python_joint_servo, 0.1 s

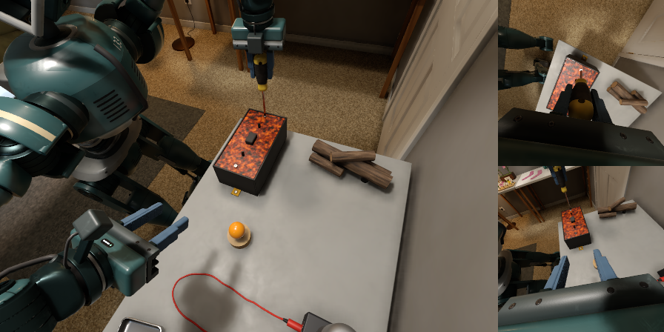R joints 70 93 -56 112 -38 71 -57, 379 -298 261, 22 79 -57, 96 -28 -1, 46. L joints 134 24 -122 92 -50 81 143, 454 112 250, -1 0 -100, 100 0 -1, 33. Torso joints 305. Base. Camera 587 -409 628, -22 52 -82, 97 23 -11
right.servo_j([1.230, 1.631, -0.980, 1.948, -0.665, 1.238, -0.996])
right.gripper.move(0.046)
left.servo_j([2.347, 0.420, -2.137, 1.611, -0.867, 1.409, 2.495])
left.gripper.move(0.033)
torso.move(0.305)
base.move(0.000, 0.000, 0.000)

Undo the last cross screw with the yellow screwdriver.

left.servo_j([2.349, 0.422, -2.122, 1.602, -0.866, 1.429, 2.453])
left.gripper.move(0.000)
